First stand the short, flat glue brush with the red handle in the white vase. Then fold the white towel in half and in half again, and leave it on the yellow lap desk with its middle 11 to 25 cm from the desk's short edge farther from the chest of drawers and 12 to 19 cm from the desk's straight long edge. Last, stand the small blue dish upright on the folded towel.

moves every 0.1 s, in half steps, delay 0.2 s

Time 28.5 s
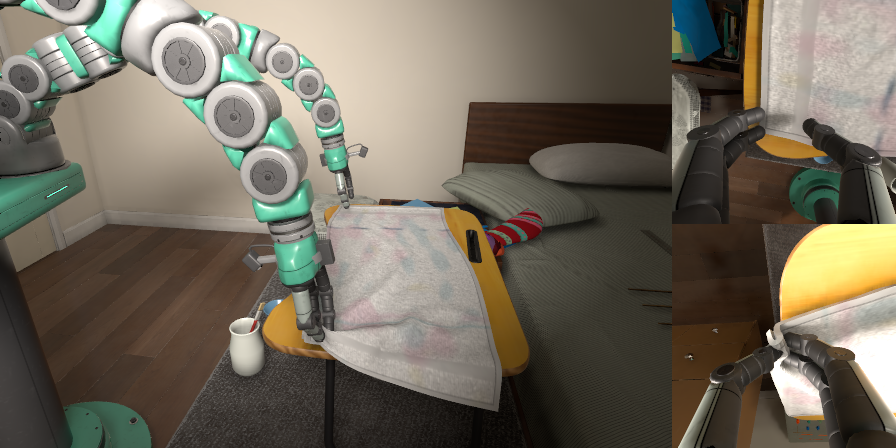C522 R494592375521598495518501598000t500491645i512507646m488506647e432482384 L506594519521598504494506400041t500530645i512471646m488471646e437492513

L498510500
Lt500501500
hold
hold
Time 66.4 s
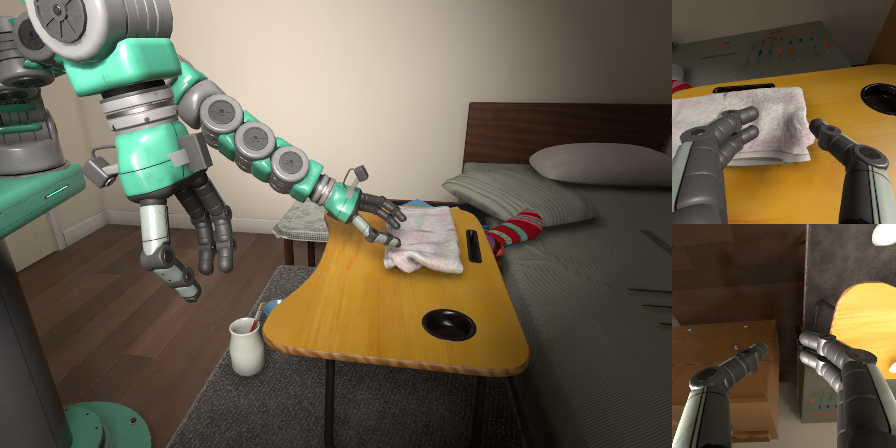C522 R467551342521598496518500598034t500474645i512525646m488525647e400449359 L527582442586550492481517403060t500539646i512462647m488462647e421507461

L428502572489500528500
L424504577490498524500
L424502575493496518500
L422504577498496511500
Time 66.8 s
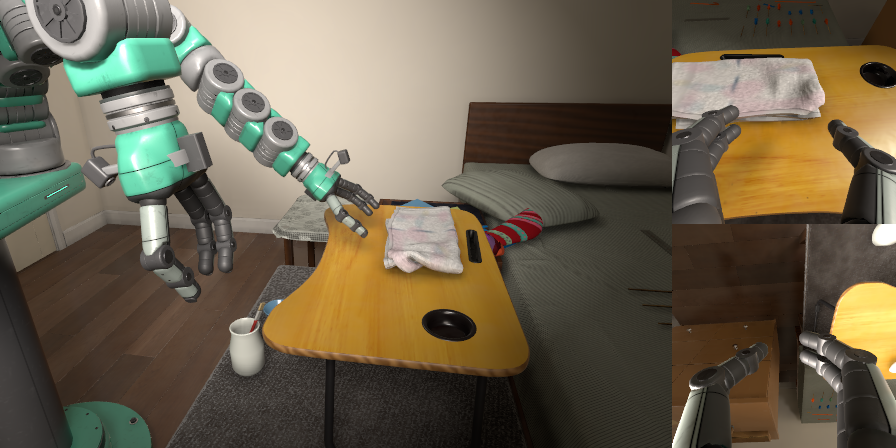C522 R467551342521598496518500598034t500474645i512525646m488525647e400449359 L513581454575565487478505403101t500560646i512442647m488442647e420491481

L426510574499494506500
L430524565501494504500
L437540558500492502500
L448558550500494502500e484544558
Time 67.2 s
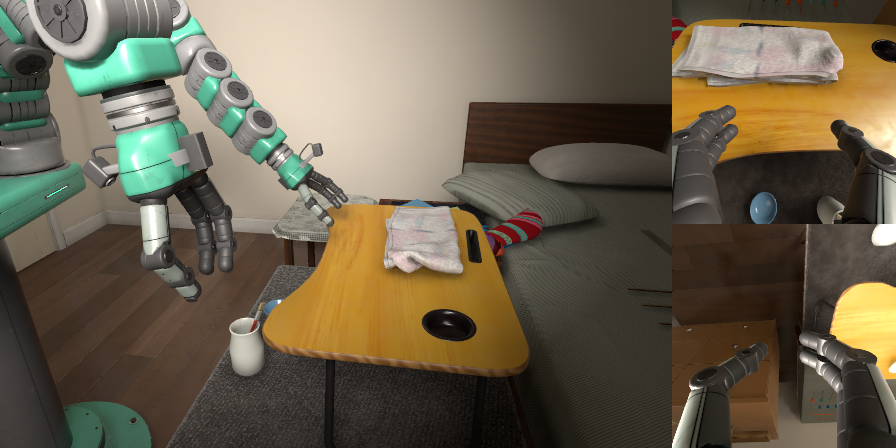C522 R467551342521598496518500598034t500474645i512525646m488525647e400449359 L497582469570570487481500402105t500562646i512440647m488440647e413486502

L453578545500494502500e500548536
L460588538e507558525
L461592529500496502500e507564519
L458592526500496502500e509566515
